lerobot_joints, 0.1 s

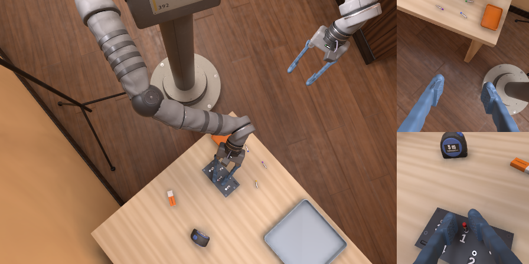R joints 79 -4 -111 60 73 -103 -31, 702 -44 46, 61 -48 -62, -62 -79 0, 18. L joints 42 78 -27 124 129 -102 18, 441 328 246, 24 -34 -91, -82 -57 0, 60. Camera 637 -112 1053, -14 5 -99, 32 95 0
{"right_j1.pos": 78.6, "right_j2.pos": -3.6, "right_j3.pos": -111.2, "right_j4.pos": 59.8, "right_j5.pos": 73.0, "right_j6.pos": -103.4, "right_j7.pos": -31.2, "right_grip.pos": 15, "left_j1.pos": 42.2, "left_j2.pos": 77.7, "left_j3.pos": -26.7, "left_j4.pos": 123.6, "left_j5.pos": 128.8, "left_j6.pos": -101.7, "left_j7.pos": 18.2, "left_grip.pos": 48}

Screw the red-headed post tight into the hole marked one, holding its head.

{"right_j1.pos": 81.2, "right_j2.pos": 4.4, "right_j3.pos": -113.8, "right_j4.pos": 73.7, "right_j5.pos": 63.4, "right_j6.pos": -93.5, "right_j7.pos": -38.3, "right_grip.pos": 15, "left_j1.pos": 42.3, "left_j2.pos": 77.6, "left_j3.pos": -26.8, "left_j4.pos": 123.5, "left_j5.pos": 128.8, "left_j6.pos": -101.9, "left_j7.pos": 18.2, "left_grip.pos": 48}
